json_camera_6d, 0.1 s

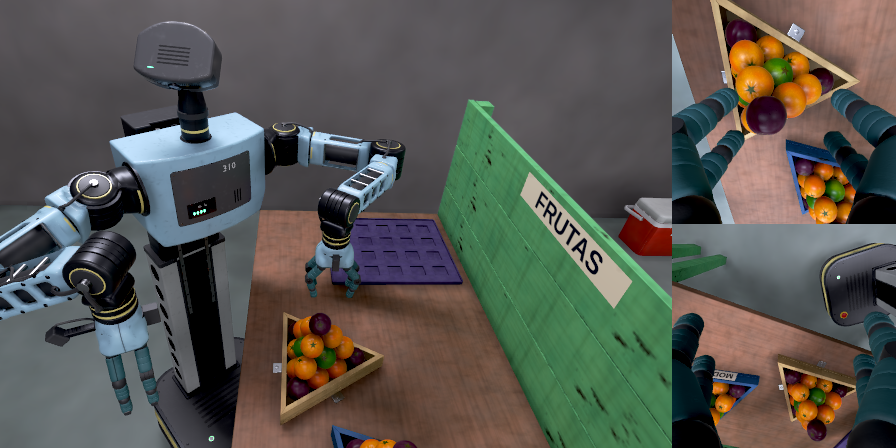R -325 231 673, -8 81 58, -44 -55 71, 112, tips 19 -66 131, 19 66 131, -19 66 131, -19 -66 131. L -11 146 964, -8 81 58, 100 3 9, 66, tips 19 41 131, 19 -41 131, -19 -40 131, -19 41 131. Base. Camera 928, 8 -81 -58
{"right": {"position": [-0.325, 0.231, 0.673], "rotation": [-0.894, 0.202, -0.399, -0.440, -0.551, 0.709], "gripper": 0.112, "thumb": [0.019, -0.066, 0.131], "index": [0.019, 0.066, 0.131], "middle": [-0.019, 0.066, 0.131], "ring": [-0.019, -0.066, 0.131]}, "left": {"position": [-0.011, 0.146, 0.964], "rotation": [-0.053, -0.583, 0.811, 0.996, 0.032, 0.088], "gripper": 0.066, "thumb": [0.019, 0.041, 0.131], "index": [0.019, -0.041, 0.131], "middle": [-0.019, -0.040, 0.131], "ring": [-0.019, 0.041, 0.131]}, "base": [0.000, 0.000, 0.000]}

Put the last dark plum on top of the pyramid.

{"right": {"position": [-0.324, 0.230, 0.673], "rotation": [-0.894, 0.199, -0.401, -0.441, -0.550, 0.709], "gripper": 0.112, "thumb": [0.019, -0.066, 0.131], "index": [0.019, 0.066, 0.131], "middle": [-0.019, 0.066, 0.131], "ring": [-0.019, -0.066, 0.131]}, "left": {"position": [0.015, 0.104, 0.998], "rotation": [-0.052, -0.590, 0.806, 0.996, 0.033, 0.089], "gripper": 0.070, "thumb": [0.019, 0.043, 0.131], "index": [0.019, -0.043, 0.131], "middle": [-0.019, -0.043, 0.131], "ring": [-0.019, 0.043, 0.131]}, "base": [0.000, 0.000, 0.000]}
